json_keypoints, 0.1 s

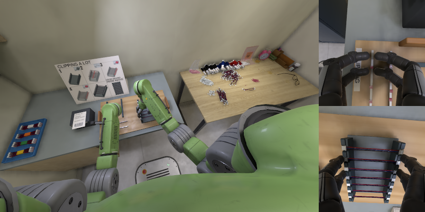R 477 -29 58, 0 0 -100, -10 100 0, 114, tips 18 -65 148, 18 65 147, -18 63 147, -18 -66 147. L 419 270 24, -1 48 -88, 100 2 0, 8, tips 18 12 131, 18 -12 131, -18 -13 131, -18 13 131. Base. Camera 100 -16 721, 51 -14 -85, -25 -97 0
{"right": {"points": [477.2, -29.3, 177.9, 483.8, -96.0, 58.0, 470.9, 37.2, 57.8], "thumb": [18.3, -64.6, 148.4], "index": [18.4, 65.2, 146.8], "middle": [-18.4, 62.8, 147.0], "ring": [-18.4, -66.2, 146.8]}, "left": {"points": [420.1, 212.5, 129.9, 432.9, 269.9, 24.4, 404.7, 269.4, 24.5], "thumb": [18.4, 12.1, 130.6], "index": [18.4, -12.1, 130.5], "middle": [-18.4, -12.6, 130.6], "ring": [-18.4, 12.6, 130.7]}, "base": [0.0, 0.0, 0.000]}

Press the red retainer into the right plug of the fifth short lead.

{"right": {"points": [477.4, -29.9, 177.9, 483.7, -89.3, 58.0, 471.5, 28.9, 57.7], "thumb": [18.1, -41.0, 151.0], "index": [18.4, 22.0, 147.5], "middle": [-18.4, 19.9, 147.0], "ring": [-18.4, -22.9, 148.6]}, "left": {"points": [420.1, 212.0, 130.0, 433.0, 269.5, 24.5, 404.5, 269.0, 24.6], "thumb": [18.4, 12.2, 130.6], "index": [18.4, -12.3, 130.7], "middle": [-18.4, -12.1, 130.7], "ring": [-18.4, 12.2, 130.7]}, "base": [-0.1, 0.2, 0.000]}
